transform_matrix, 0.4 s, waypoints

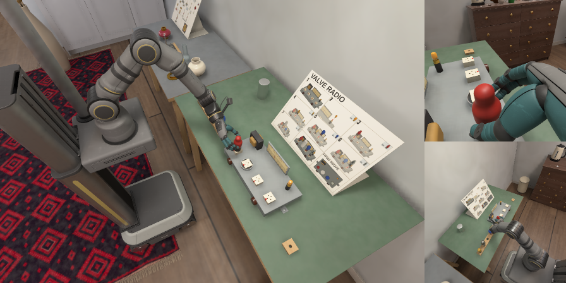R 502 -240 104, 58 -48 -66, -63 -78 1, 48, tips 13 8 104, 20 69 105, 5 69 105. Base. Camera 220 -697 835, 21 55 -81, 91 -42 -5
matrix: 0.519 -0.629 0.579 0.502 -0.409 -0.777 -0.479 -0.240 0.751 0.012 -0.660 0.104; gripper: 0.048; thumb: 0.013 0.008 0.104; index: 0.020 0.069 0.105; middle: 0.005 0.069 0.105
base: 0.000 0.000 0.000

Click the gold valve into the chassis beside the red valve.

matrix: 0.519 -0.629 0.579 0.491 -0.409 -0.777 -0.478 -0.230 0.751 0.012 -0.660 0.116; gripper: 0.046; thumb: 0.012 0.009 0.104; index: 0.020 0.068 0.105
